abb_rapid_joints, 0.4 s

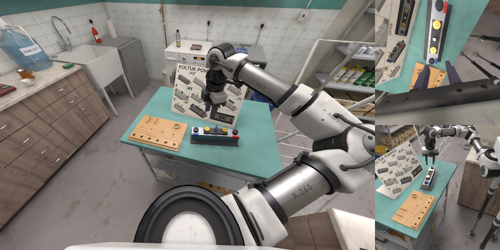R joints 72 103 -73 115 -71 99 117, 648 -87 1093, 0 1 -100, -94 -34 -1, 39. Torso joints 673. Camera 248 2 1462, 66 1 -75, 2 -100 0
MoveAbsJ [72.0,102.8,-72.7,114.8,-70.6,99.4,116.8], vmax, fine, tool0;
g_MoveTo 38.9;
Set_torso [673.2];

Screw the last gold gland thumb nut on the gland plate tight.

Stop;
